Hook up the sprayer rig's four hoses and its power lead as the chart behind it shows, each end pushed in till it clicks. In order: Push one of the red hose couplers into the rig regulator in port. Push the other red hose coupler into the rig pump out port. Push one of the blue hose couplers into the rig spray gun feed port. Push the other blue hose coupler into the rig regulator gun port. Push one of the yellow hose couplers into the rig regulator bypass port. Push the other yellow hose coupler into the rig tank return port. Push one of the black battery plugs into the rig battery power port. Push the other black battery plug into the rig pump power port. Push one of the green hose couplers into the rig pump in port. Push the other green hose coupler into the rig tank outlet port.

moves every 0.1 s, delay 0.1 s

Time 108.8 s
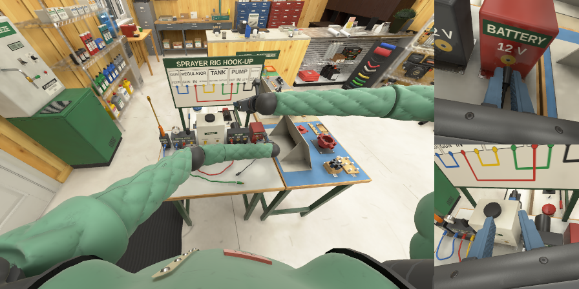C549 R525601410461547579589500545034e659547319 L575693429491553584599500510012e469621335 E499548

L498497505
L499498506
L499498506
L498498507
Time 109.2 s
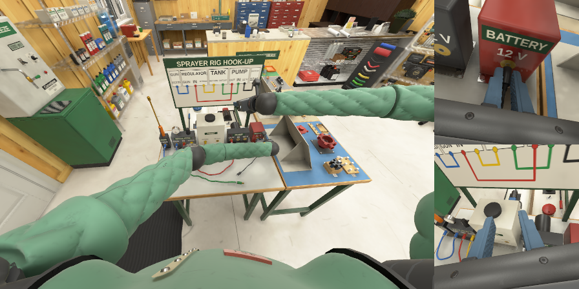C549 R525601411461547579589500545034e659547319 L574693431491553584599500510012e470620335 E499548

L498498508
L498498509
hold
L499498506
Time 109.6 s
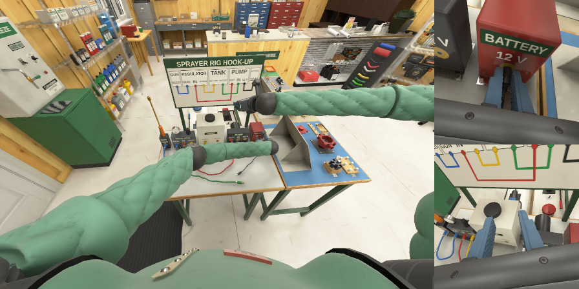C549 R525601411461547579589500545034e659547320 L574693433491554584599500511013e471620335 E499548

hold
L499498505
L499498502
L499498499
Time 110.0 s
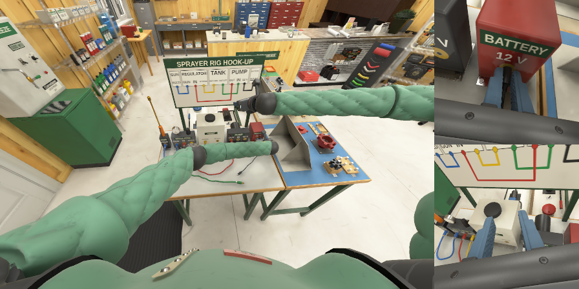C549 R525601411461547579589500545034e659547320 L574693433491554584599500511012e471620336 E499548

L499498498
L499498497
hold
hold
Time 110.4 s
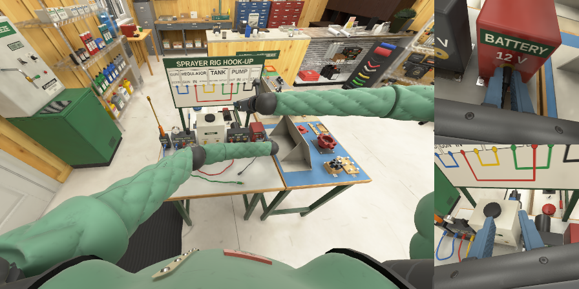C549 R525601410461547579589500545034e659547319 L574693432492553585599500510012e470620334 E499548

L499498498500500500521
hold
L499498499
L499496499
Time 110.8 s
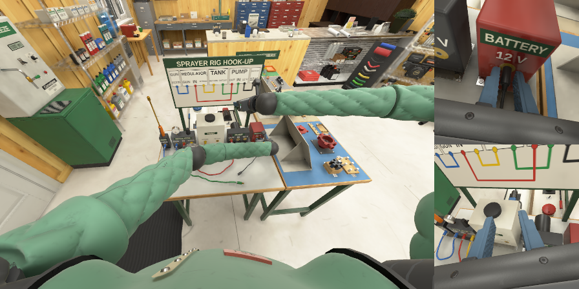C549 R525601410461547579589500545034e659547319 L574693432492553585600500510031e470620335 E499548

L498490495
L498482490e499494504
L494475484500501500500e489492508
L489470480
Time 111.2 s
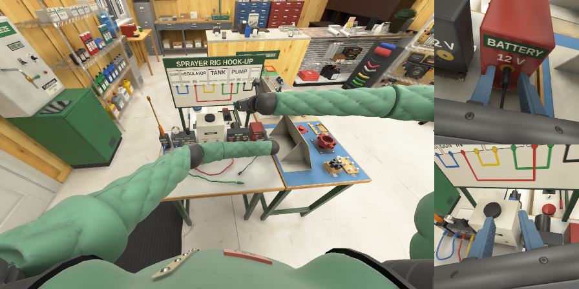C549 R525601410461547579589500545034e658546319 L574688430492553585600500510033e467619336 E499548

L476471478500502500500
L466473478500504500500
L456481481500505500500
L451488484500505500500
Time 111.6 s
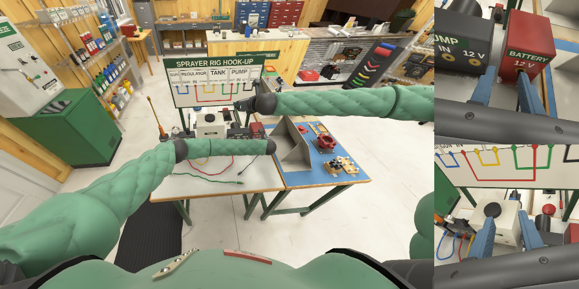C549 R525601410461547579589500545034e659547319 L563677421496553585600500505033e450616341 E499548

L448493486500505500500
L448495487500505500500e446494501
R500502497500497500500 L448495487500505500500
R500507495500494500500 L448494487500505500500
